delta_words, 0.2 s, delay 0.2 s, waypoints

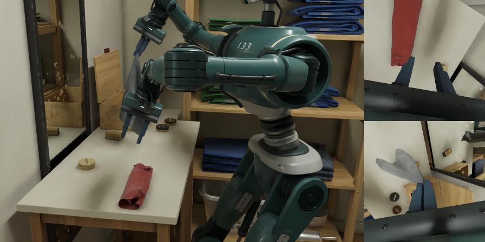R -160 180 1401, -50 87 7, -86 -50 10, 2. L -141 380 1050, -34 94 4, -94 -34 2, 38. Base. Camera 542, 1 30 95, 100 -2 0

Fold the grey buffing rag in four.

R down 1 tipaway 0 close 2 L down 1 B500500500
